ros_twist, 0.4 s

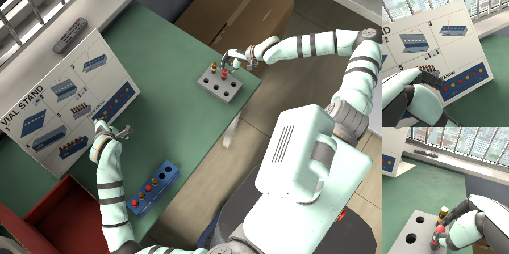R 485 -326 75, 9 49 -87, 99 -17 0, 3, tips 13 28 104, 13 51 105, 5 37 56. L 603 100 151, -5 -47 -88, -100 1 5, 81, tips 13 11 103, 18 -89 104, 3 -89 105. Base. Camera 121 333 1367, 23 -30 -93, -77 -63 1

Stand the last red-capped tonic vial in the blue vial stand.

right_twist: {linear: {x: -0.003, y: 0.012, z: 0.066}, angular: {x: 0.00, y: 0.00, z: 0.05}}
right_gripper: {position: 0.000}
right_thumb: {thumb_x: 0.000, thumb_y: 0.000, thumb_z: 0.000}
right_index: {index_x: 0.000, index_y: 0.000, index_z: 0.000}
right_middle: {middle_x: 0.000, middle_y: 0.000, middle_z: -0.004}
left_twist: {linear: {x: 0.000, y: 0.000, z: 0.000}, angular: {x: 0.00, y: 0.00, z: 0.00}}
left_gripper: {position: 0.081}
left_thumb: {thumb_x: 0.000, thumb_y: 0.000, thumb_z: 0.000}
left_index: {index_x: 0.000, index_y: 0.000, index_z: 0.000}
left_middle: {middle_x: 0.000, middle_y: 0.000, middle_z: 0.000}
cmd_vel: {linear: {x: 0.000, y: 0.000}, angular: {z: 0.000}}
